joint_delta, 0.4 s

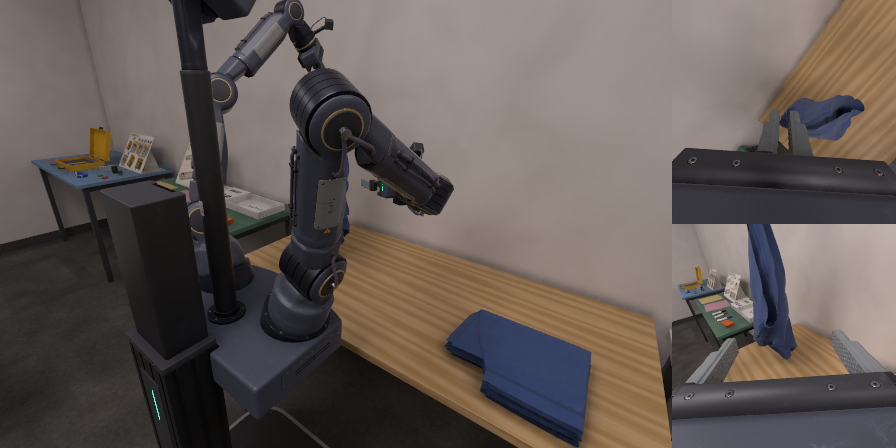R joints 4 -14 -21 129 68 66 59, 369 -183 1228, 57 81 -14, 82 -58 0, 110. L joints -36 23 -10 32 -19 95 -47, 520 144 1470, 59 -16 -79, -73 -52 -45, 10. Torso joints 562. Base. Camera -385 -612 1458, 73 57 -38, 62 -78 2

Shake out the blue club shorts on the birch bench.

L513491520511490498332496 B500500500
